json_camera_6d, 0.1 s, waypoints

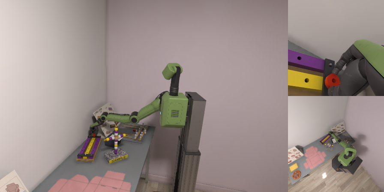R -479 366 1677, -6 96 26, -95 -13 27, 14, tips 12 25 124, 18 64 125, 7 45 69, -10 42 62. Base. Camera 895, 6 -96 -26
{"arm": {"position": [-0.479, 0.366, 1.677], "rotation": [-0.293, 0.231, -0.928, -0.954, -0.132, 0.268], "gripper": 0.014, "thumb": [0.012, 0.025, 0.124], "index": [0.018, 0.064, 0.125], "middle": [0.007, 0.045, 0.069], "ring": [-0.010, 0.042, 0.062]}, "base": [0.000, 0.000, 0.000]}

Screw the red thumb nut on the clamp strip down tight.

{"arm": {"position": [-0.479, 0.366, 1.677], "rotation": [-0.291, 0.236, -0.927, -0.955, -0.132, 0.266], "gripper": 0.000, "thumb": [0.019, 0.038, 0.121], "index": [0.017, 0.053, 0.122], "middle": [0.007, 0.045, 0.069], "ring": [-0.010, 0.042, 0.061]}, "base": [0.000, 0.000, 0.000]}
